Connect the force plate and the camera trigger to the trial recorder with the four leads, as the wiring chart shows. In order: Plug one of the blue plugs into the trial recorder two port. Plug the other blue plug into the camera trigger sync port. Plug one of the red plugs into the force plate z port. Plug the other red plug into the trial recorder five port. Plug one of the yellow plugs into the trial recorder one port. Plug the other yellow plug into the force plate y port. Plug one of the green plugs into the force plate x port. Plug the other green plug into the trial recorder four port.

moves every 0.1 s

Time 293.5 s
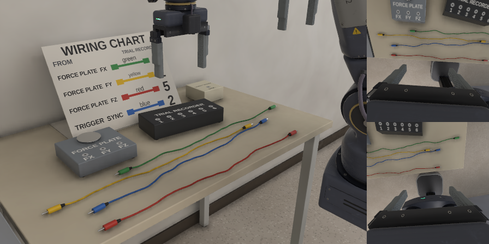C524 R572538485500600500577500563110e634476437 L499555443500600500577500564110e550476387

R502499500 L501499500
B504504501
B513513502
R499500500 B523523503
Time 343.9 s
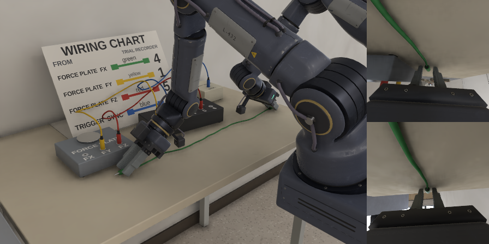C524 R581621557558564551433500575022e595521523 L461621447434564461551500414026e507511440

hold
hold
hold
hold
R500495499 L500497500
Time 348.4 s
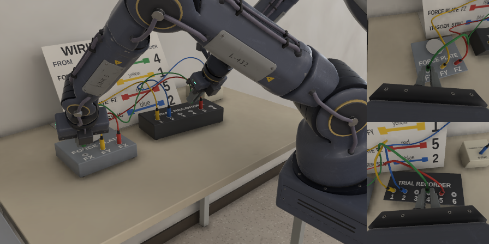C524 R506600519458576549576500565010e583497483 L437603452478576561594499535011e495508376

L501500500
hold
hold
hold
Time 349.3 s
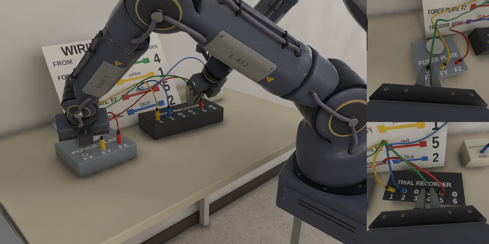C524 R506601519458576549576500565010e582497483 L437604452478576560594499535011e495508376

hold
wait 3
R501502501 L501503501501500501500
R501505502 L501506502
R501505502 L501505501
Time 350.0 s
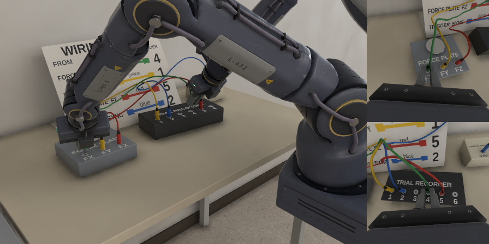C524 R506602519458576549576500565010e581498483 L437606453477576561594500535011e494509376

R501503501 L502503500
R501503500 L502502500
R501503500 L501502500
R501503500 L501503500
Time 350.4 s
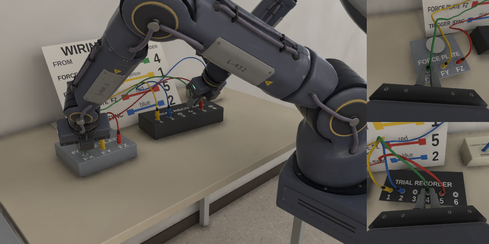C524 R506604519458576549576500565010e581499483 L437607453477576561594500535011e493510376

R501504500 L501503500
L502503500
R501504500
hold
hold
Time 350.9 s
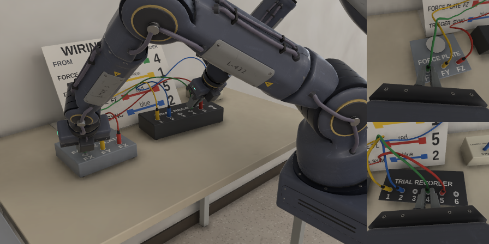C524 R506604519458576549576500565010e580499483 L437607453477575561593500536011e493511375

R501505501 L502505500
R501509501 L502509500
R501511501 L501511501
R501512501 L501512500
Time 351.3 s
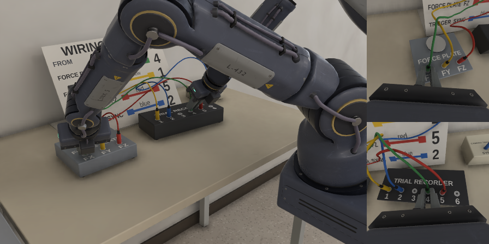C524 R506606519457575550576501565010e579500482 L437609453476575562594500535011e492513375

R501512501 L501512500
R501509501 L501509500
R501509500
hold
hold
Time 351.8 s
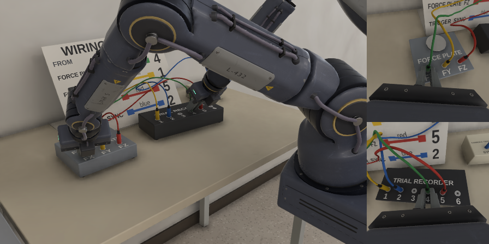C524 R506607519457575550576501565010e578501481 L437610453476575562594500535011e491514374

R501505501 L501505500
R501501501 L502501500
R501500501 L502499500
R501498500 L502498500
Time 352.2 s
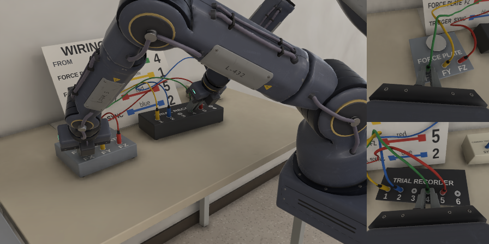C524 R506607519458576549576500565010e579501482 L437610453477575561594500535011e492513375

hold
hold
hold
hold
R501498500500500500524 L501498500500501500523
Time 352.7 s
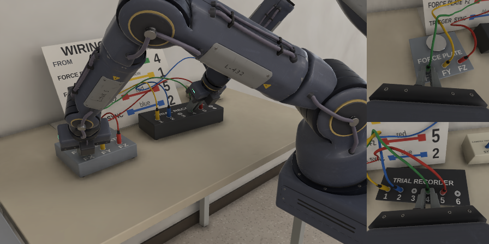C524 R506607519458576549576500565010e579500482 L437610453477576561593500536011e492513375

hold
hold
hold
hold
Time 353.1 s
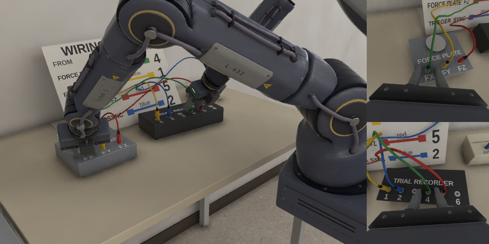C524 R506606519458576549576500565034e579500482 L437609453478576561594500535034e492513375

hold
R503496498 L502495498
R506488495499500499500 L504487494499500500500
R509480490497500498500 L505478490496499499500
